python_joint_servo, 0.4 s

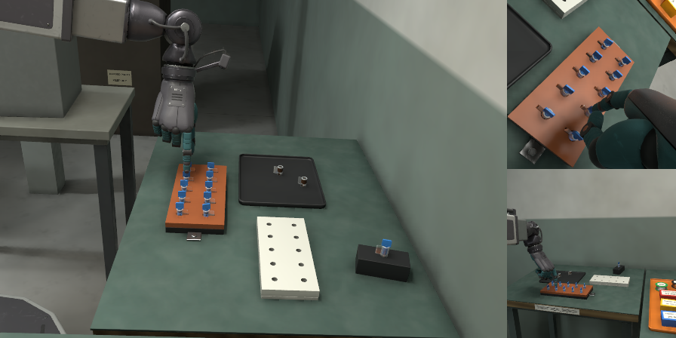R joints 4 81 70 -15 -87 101, 586 -72 67, 4 36 -93, -24 -90 -35, 0, tips 33 78 94, 29 112 114, 5 29 74, -8 26 68, -19 28 64. Torso joints 679. Base. Camera 449 -970 495, 27 84 -46, 96 -28 7
arm.servo_j([0.073, 1.416, 0.070, -0.271, -1.516, 1.759])
arm.gripper.move(0.000)
arm.move_thumb(0.033, 0.078, 0.094)
arm.move_index(0.029, 0.112, 0.114)
arm.move_middle(0.005, 0.029, 0.074)
arm.move_ring(-0.008, 0.026, 0.068)
arm.move_little(-0.019, 0.028, 0.064)
torso.move(0.679)
base.move(0.000, 0.000, 0.000)

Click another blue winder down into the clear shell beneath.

arm.servo_j([0.093, 1.451, 0.086, -0.242, -1.547, 1.726])
arm.move_index(0.029, 0.108, 0.116)
arm.move_little(-0.018, 0.029, 0.064)
